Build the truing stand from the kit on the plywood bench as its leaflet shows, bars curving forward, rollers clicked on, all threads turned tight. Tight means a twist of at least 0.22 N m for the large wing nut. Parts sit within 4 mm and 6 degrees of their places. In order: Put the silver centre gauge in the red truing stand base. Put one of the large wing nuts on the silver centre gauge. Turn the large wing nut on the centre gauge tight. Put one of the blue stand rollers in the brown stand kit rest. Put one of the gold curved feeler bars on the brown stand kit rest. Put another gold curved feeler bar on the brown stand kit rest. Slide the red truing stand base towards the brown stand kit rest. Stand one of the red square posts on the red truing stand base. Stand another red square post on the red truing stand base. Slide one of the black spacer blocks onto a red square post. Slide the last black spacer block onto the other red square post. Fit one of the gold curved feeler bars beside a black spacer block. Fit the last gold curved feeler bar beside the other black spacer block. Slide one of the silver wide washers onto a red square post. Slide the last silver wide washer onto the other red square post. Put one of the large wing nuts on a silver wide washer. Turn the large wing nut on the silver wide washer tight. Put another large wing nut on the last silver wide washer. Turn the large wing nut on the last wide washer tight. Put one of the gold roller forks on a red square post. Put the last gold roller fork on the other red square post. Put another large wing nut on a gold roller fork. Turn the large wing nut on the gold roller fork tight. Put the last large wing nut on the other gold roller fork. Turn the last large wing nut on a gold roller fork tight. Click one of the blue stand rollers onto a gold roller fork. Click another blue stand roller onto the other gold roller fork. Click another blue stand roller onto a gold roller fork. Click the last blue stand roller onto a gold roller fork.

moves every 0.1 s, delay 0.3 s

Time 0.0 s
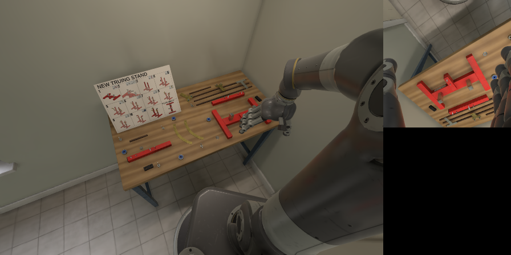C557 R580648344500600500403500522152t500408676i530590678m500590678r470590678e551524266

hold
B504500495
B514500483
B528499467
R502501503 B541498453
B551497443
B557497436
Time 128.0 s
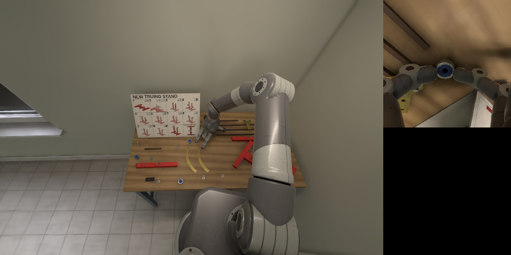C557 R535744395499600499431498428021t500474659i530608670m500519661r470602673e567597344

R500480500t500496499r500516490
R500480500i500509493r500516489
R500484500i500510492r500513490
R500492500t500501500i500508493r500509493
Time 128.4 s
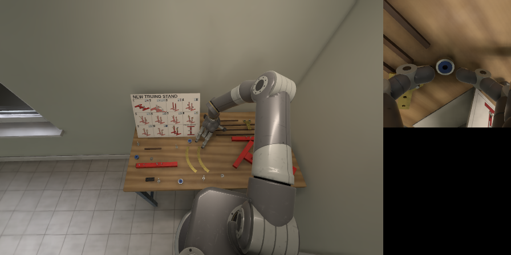C557 R535741395500600499431499428032t500469658i530610669m500525661r470603672e566594343

R500497501i500506495m500500499r500506495
hold
Ri500504497
R500499499500501500500i500502498m500499500
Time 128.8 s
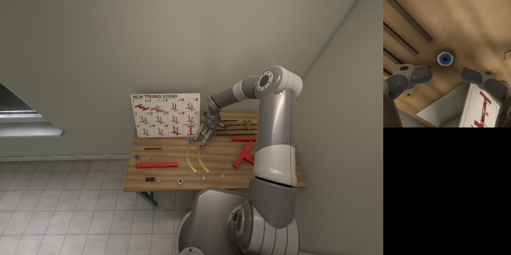C557 R535734395500600499431499428040t500467657i530622659m500530661r470622659e567588342

R500495495500510500500t500502500i500499500m500496499r500498502
R500490490500522500500t500500501i500501499m500500501r500500499
R500485485500532500500t500501500i500504497m500500501
R499483482500539499500i500505496m500501500r500501499e492476491
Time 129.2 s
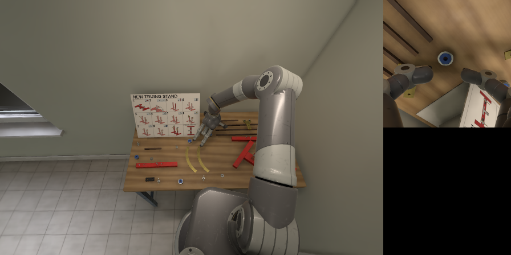C557 R535734395500600499430499428038t500468658i530624658m500530660r470624657e567588342

R497484480499542499500i500502498r500503497e488475491
R496486479499542499500r500503497e484476491
R494488478499542500500i500500499r500505496e481478491
R492491477499542500500e479480490
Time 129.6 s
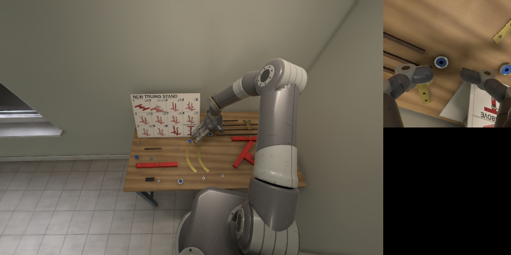C557 R534728389500600500406500467036t500469658i530624657m500529660r470620661e564579339

R490493477500542499500i500504496e477482491
R489495477500542499500i500503497e475485492
R488497477499542499500i500503497
R487500477499542499500r500502498
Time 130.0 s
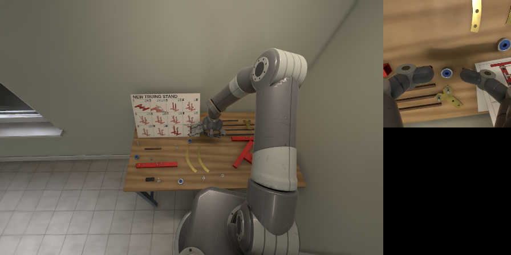C557 R532723379500600499405500531036t500469658i530621660m500529660r470622659e555569334

R486503478500542499500i500503497
R486504479500541500500i500503497
R487506480500541500500i500503497
R488508481500542499500i500503497
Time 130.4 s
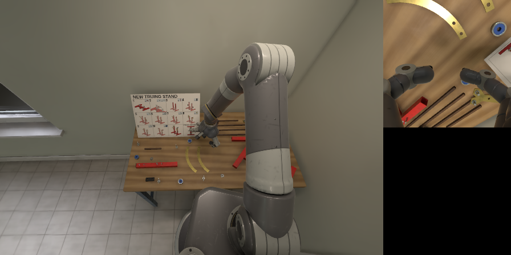C557 R526722369500600499443501582036t500469658i530619662m500529660r470624658e543564331

R488509483500542499500i500503497
R489510485500541500500
R492512488501542500500i500505496
R494513491501542500500i500506495
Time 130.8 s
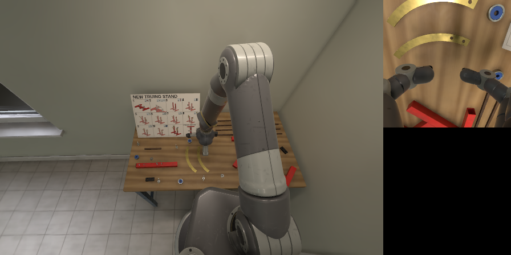C557 R520724361500600499505501600036t500469658i530617664m500529660r470623659e531563329

R494513493500541500500
R496513495500540500500i500505496
R498512497501536500500i500505496
R500510498501530500500i500505496
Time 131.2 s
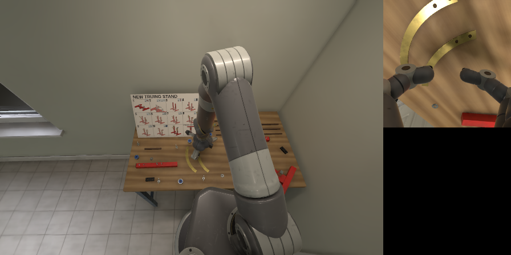C557 R516730355500600499564501577036t500469658i530618663m500529660r470623659e521566328

R500507499500522500500i500503497
R500505499500514500500
R500503500500506500500
hold
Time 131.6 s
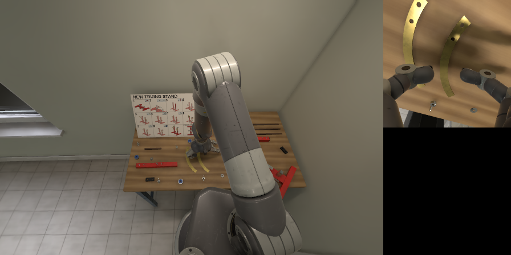C557 R515735354500600500595500531036t500469658i530623659m500529660r470623659e517570329

hold
hold
R499511500t500505500m500495500r500502498
R499523500
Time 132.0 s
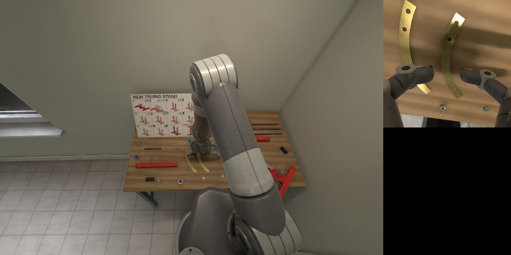C557 R515736354500600500598500518036t500469658i530624657m500529660r470623659e516571330

R499524500501500499500
R499518500t500503500m500495500
R499511500
R501507500t500503500m500495500
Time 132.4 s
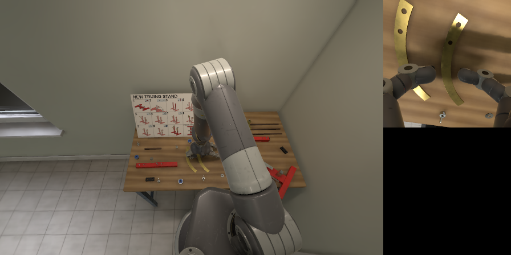C557 R515743354500600500598500518029t500473658i530624657m500525660r470622659e516576332

R501503500t500503500m500495500
Rt500503500
Rt500503500m500496500
Rt500504500m500496500
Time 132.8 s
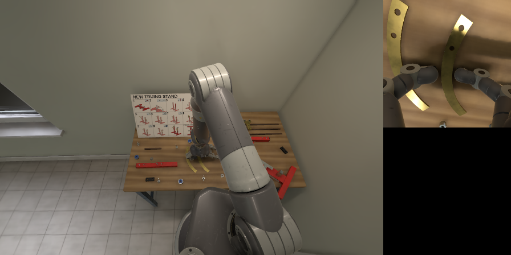C557 R515747354501600500598499518021t500475657i530624657m500520660r470622659e515581335

Rm500496500
Rt500504501m500496501
Rt500504501m500496501
Rt500501500m500499500
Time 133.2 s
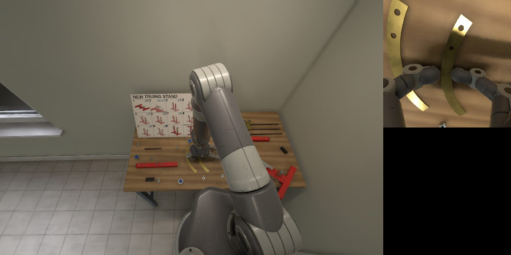C557 R515747354500600501598499518013t500479657i530624657m500515660r470622659e515581335

Rt500502498i500498501m500496497r500501499
Rt500504497i500493506m500491495r500498502
Rt500507496i500493506m500488493r500494505
R500500499i500492506r500492507
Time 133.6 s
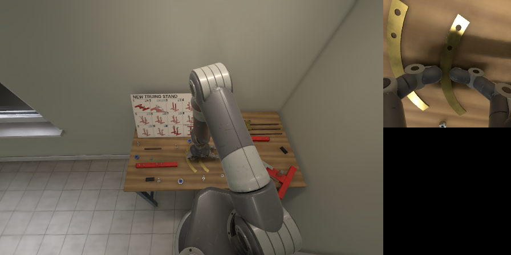C557 R515747354500600501598499518010t500480658i530624657m500514660r470622659e515581335

R500498499i500492506m500488494r500491507
R500494500t500508496i500492506r500491507
R501489501499499501500i500492505
R507482509498496501500i500492505m500488493r500495504
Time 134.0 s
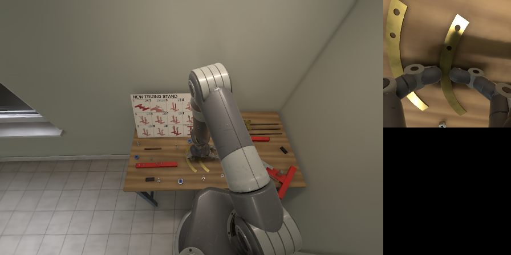C557 R515747354501600501598499518010t500480658i530617663m500513660r470618663e515581335

R515476520498492502500i500492505
R527477535497490502500i500492505
R538481546497489501500i500492505r500499500
R542486551498489501500i500493504r500499501
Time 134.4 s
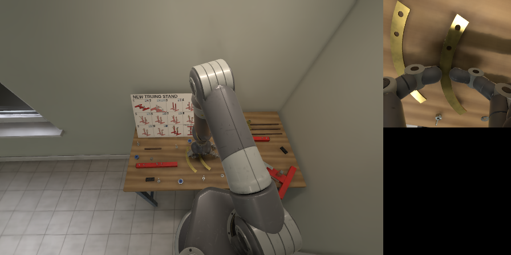C557 R517741356500600499597500523009t500480658i530607670m500513660r470609670e516577333

R544490551499489501500r500497502
R545494549500490501500i500498501r500496502
R545497549501490501500i500499500r500499501
R545501549501489500500r500499500
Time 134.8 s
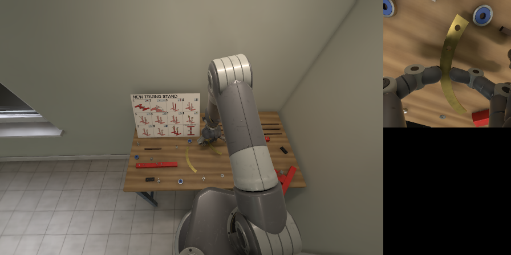C557 R533733376499600496592503539009t500480658i530598675m500513660r470608670e527574335

R544506547502489500500i500499500r500498501
R539511540503490500500i500498501r500499500
R532514532504490499500r500497501
R520516520504492499500
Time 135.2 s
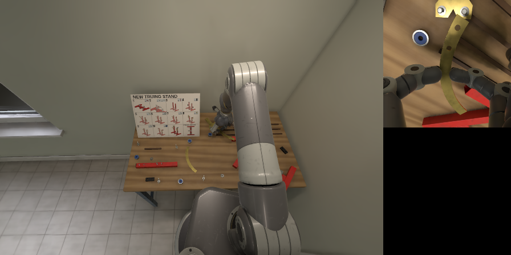C557 R553733397498600496584504554009t500480658i530596676m500513660r470604672e541583341

R509515510503494499500r500496502
R503514504r500495502
R500512501
R499509499501500500500r500496502
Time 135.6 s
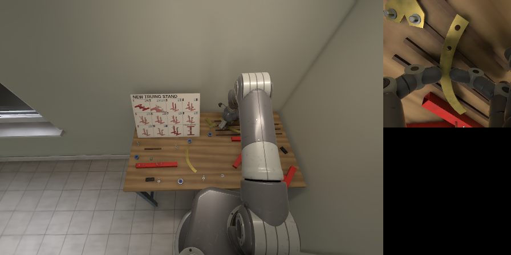C557 R565739409499600499576501564009t500480658i530595677m500513660r470601674e551595346

R499506499
hold
R500503500
R500503500
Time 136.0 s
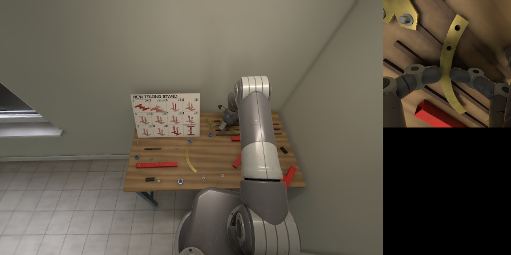C557 R566743410500600501575499566009t500480658i530595676m500513660r470597675e552599347

hold
Rt500506497m500490495
Rt500502499m500497498r500499500
Rt500499500m500501500r500499500
R499501499t500498500m500502500r500500501
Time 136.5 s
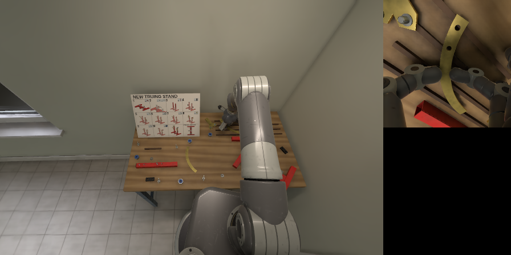C557 R566744410501600502575498566009t500480658i530595676m500513660r470596676e552599347

R499500499t500496500m500504500r500500501
R500498500t500495500m500505500
R500495500t500493500i500514492m500510500r500511493
R500487500t500496500i500519489m500508500r500515491
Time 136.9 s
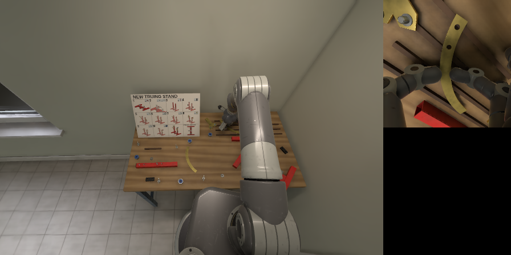C557 R566744410501600502575498566011t500480658i530595676m500514660r470597676e552599347

R500480499i500517490r500521486
R500480500i500516489r500516489
R500484500i500512491r500512490
R500491500r500507494
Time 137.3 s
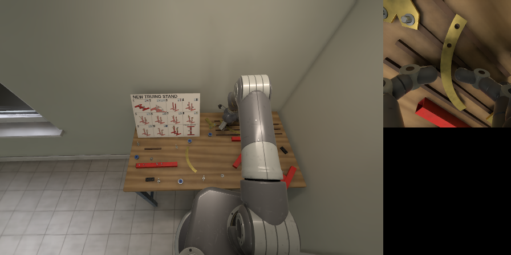C557 R566741410500600501575499566025t500474658i530606671m500523660r470605671e552597346

Ri500504496
hold
Ri500502498
R498500498t500496500i500505496m500504500
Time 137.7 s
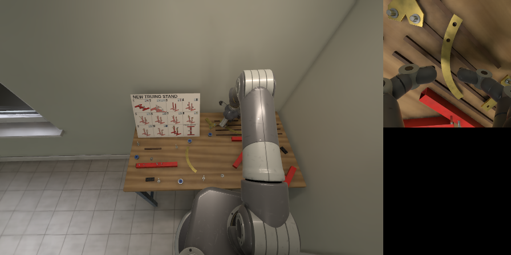C557 R566734410500600501575499566028t500473658i530622659m500524660r470622659e552591345

R488499489500502500500
R476499479499505500500i500502498
R464500469499509500500
R456501462499511500500
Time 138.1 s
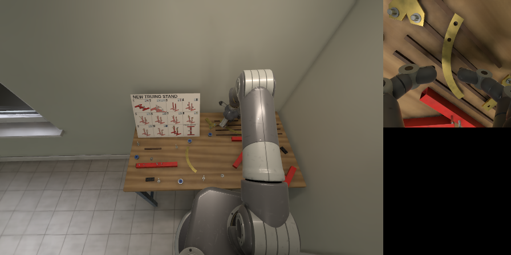C557 R565734410500600501575500566029t500473658i530622659m500525660r470624657e552591345

R453501460499511500500
R452501460499510500500
R452501460499509500500
R451500461500509500500
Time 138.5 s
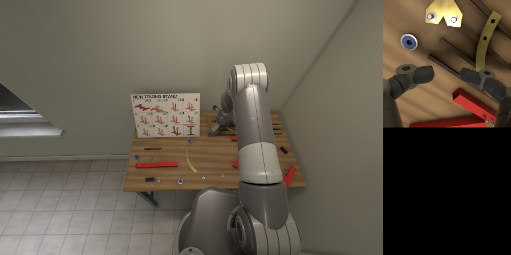C557 R551734397499600500583500556035t500469658i530624657m500528661r470624657e542584342

R451499461500509500500
R451499460499509500500
R452498461499509500500
R453498462500509500500
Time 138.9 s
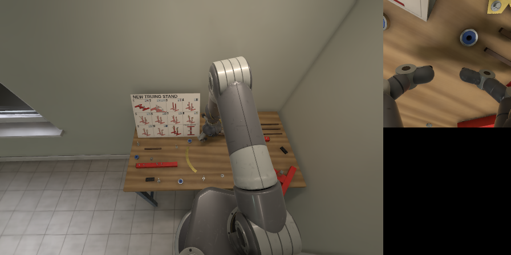C557 R529734380500600500590500543036t500469658i530624657m500528661r470624657e526577336

R459499466500509500500
R466502471500508500500
R477505481500507500500
R487508489500506500500
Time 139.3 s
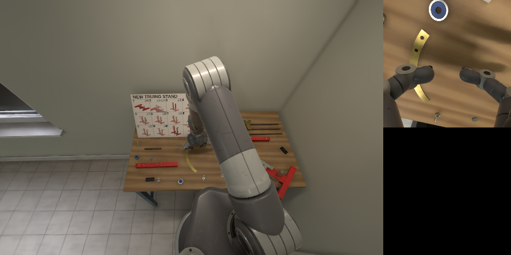C557 R508734363500600500595500530036t500469658i530624657m500528661r470624657e510572328

R495506496
R499502499
hold
hold
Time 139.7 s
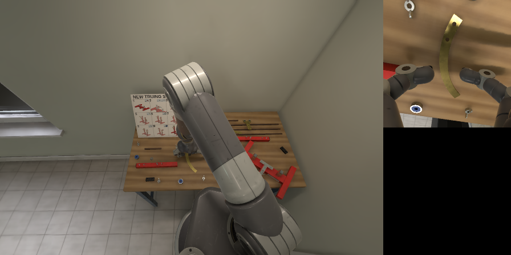C557 R497736354500600501598500519036t500469658i530624657m500528661r470624657e500573322

R500512500499500500500t500506500m500495499
R499523500t500507500
R499524500m500495500
R499518500m500495500
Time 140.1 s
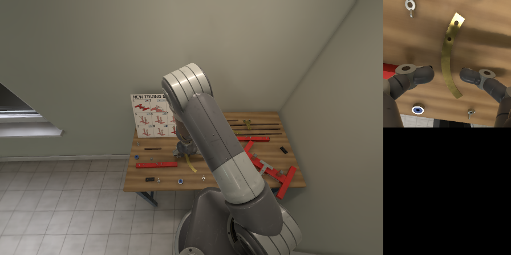C557 R497736353500600500598500518036t500469658i530624657m500528661r470624657e500573323

R500511499t500502500m500495500
R500506500t500502500m500495500
R500503501t500503500m500495500
Rt500503500m500495500
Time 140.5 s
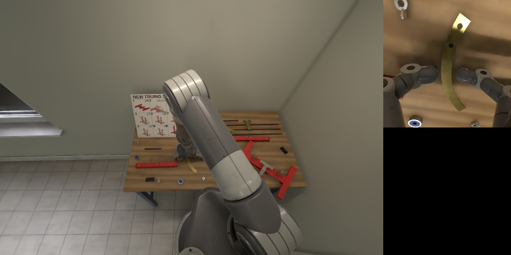C557 R496746353500600499598500518024t500476658i530624657m500523660r470624657e499581327

Rt500504500m500495500
Rm500495500
Rt500504500m500496500
Rt500504500m500496500
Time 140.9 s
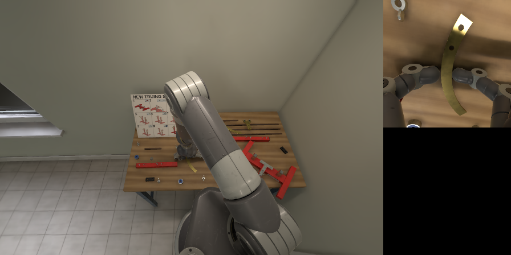C557 R496747354500600500598500518015t500478658i530624657m500517660r470624657e499583328

Rt500501499i500499501m500497498r500499501
Rt500504497i500494505m500492495r500493506
Rt500506496i500493506m500488493
Ri500492506m500489494r500492506
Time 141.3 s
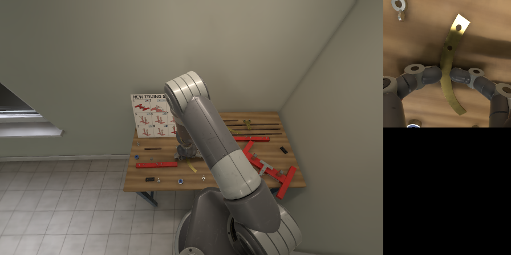C557 R496747354500600500598500518010t500481658i530624657m500514660r470624657e499582328

R500501499t500508497i500492506m500488494r500492506
R500500499i500492506r500492506
R499499499i500492506r500492506
R499495499
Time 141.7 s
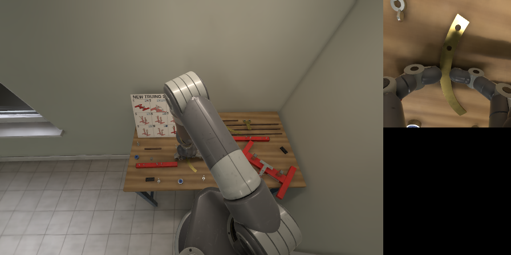C557 R496747354500600500598500518010t500480658i530619662m500513660r470619662e499583328

R501490500i500492505r500492505
R512484504500498501500i500492505r500492505
R527479509500495501500i500492505r500492505
R543478514500494501500i500492505r500492505
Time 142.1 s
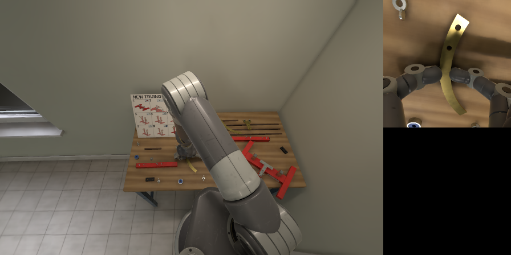C557 R496745353501600500598499518009t500480658i530612667m500513660r470612667e498582326

R554479519500494501500i500492505r500492505
R559481521500495501500i500493503r500494503
R560483521499496500500
R560485520499496500500
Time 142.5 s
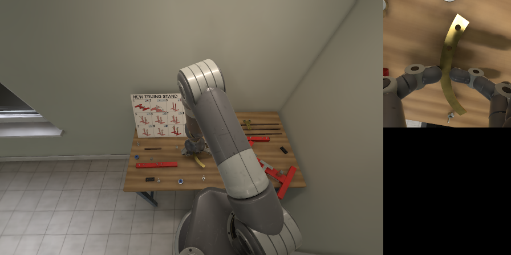C557 R510737358500600500597500525009t500480658i530603673m500513660r470602673e508574328

R561487521500495500500i500498501r500498501
R561488522500495500500e546496504
R561489522500496500500
R561491522500497499500
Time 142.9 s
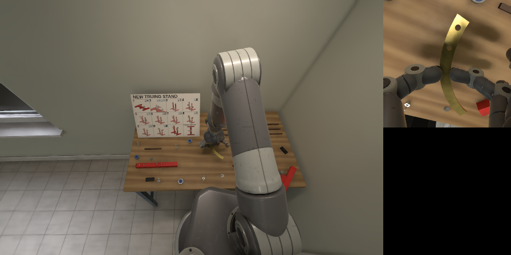C557 R537729367499600500595501532009t500480658i530597675m500513660r470597675e530568332

R561493522500496499500
R560496523500496500500
R561498524500496500500
R561501523501496500500
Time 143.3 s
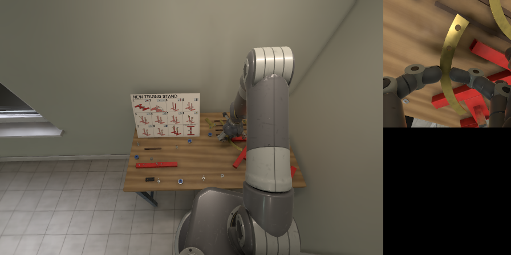C557 R564725377499600500592500538009t500480658i530595676m500513660r470596676e549567334

R561503523501496500500
R560507524500496499500
R560511524500496499500
R558516524501496500500
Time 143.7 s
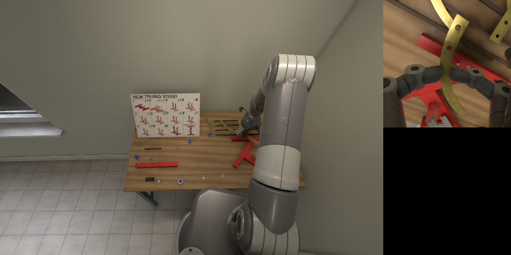C557 R591725387499600500590501544009t500480658i530595676m500513660r470596676e565573335

R556519523501496500500
R549521520501495499500
R538522516501495499500
R523520511501497499500
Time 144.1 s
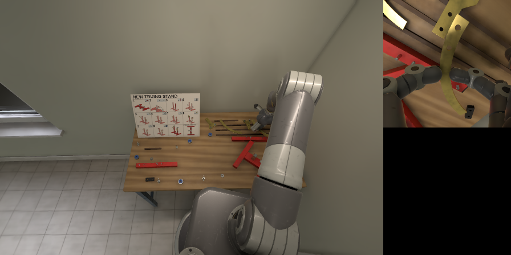C557 R617730397499600500587501550009t500480658i530595676m500513660r470596676e581588337

R513516506501498499500
R504513503501498499500
R500512501
R499509501
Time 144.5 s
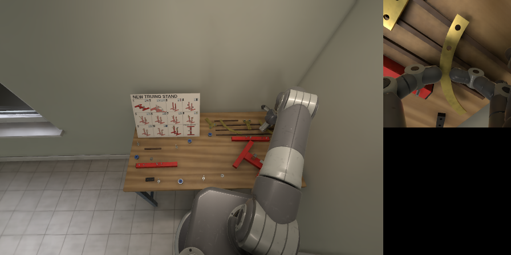C557 R631739403499600499583501555009t500480658i530595676m500513660r470596676e590608338

R500506501
hold
hold
R499504499
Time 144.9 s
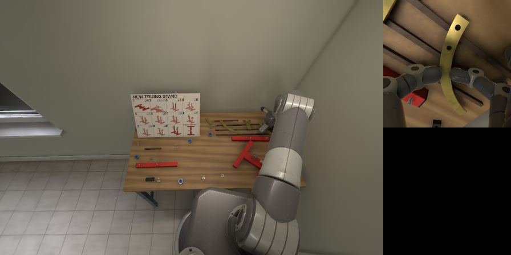C557 R633743404500600500583499556009t500480658i530595676m500513660r470596676e591613339

hold
Rt500506496m500491495r500499500
Rt500502499m500497499
R499502499t500499500m500501500r500500501
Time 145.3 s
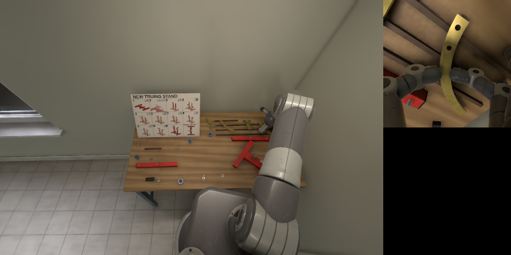C557 R633744404502600501583498556009t500480658i530595676m500513660r470596676e591612339

Rt500497500m500502500r500500501
R499501499t500496500m500504500
R499499499498500502500t500495500m500505500r500501499
R499496499t500494500i500507496m500509500r500509495
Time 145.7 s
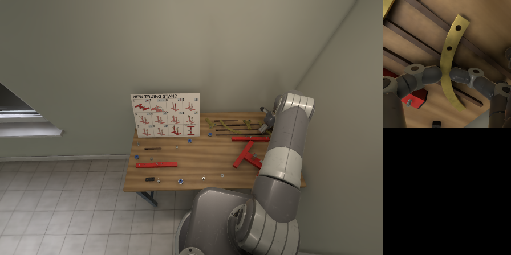C557 R633744404501600501583498556010t500480658i530595676m500514660r470597676e591612339

R499488499t500496500i500524486r500520487
R500480500i500523486r500522485
R500479500i500517488r500517487
R499484500i500509492r500510492
